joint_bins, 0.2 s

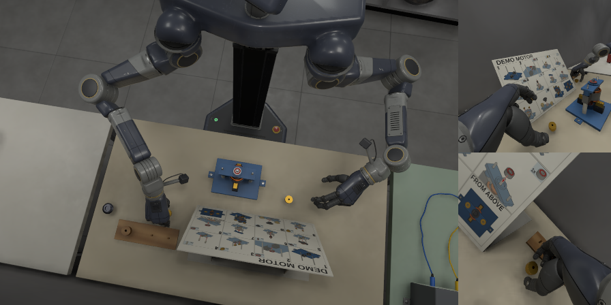R joints 56 72 -98 94 52 -51 33, 548 -206 883, 0 0 -100, 97 26 0, 26, tips 15 18 125, 15 75 125, 6 43 74, -10 40 66, -21 39 59. L joints 104 69 -91 104 125 -58 -31, 397 285 1012, 6 -62 -78, -89 33 -32, 72, tips 15 -3 125, 23 -90 125, 6 -90 126, -10 -41 66, -21 -39 60. Torso joints 589. Base. Camera 603 33 2010, -27 -6 -96, -18 98 -1

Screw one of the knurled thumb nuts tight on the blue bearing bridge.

128 128 128 128 128 128 128 55 128 133 129 128 125 128 128 128 128 128 128 128 128 128 128 128 128 128 128 128 128 128 192 128 128 128 128 128 128 128 128 128 128 128 128 128 128 128 128 128 128 128
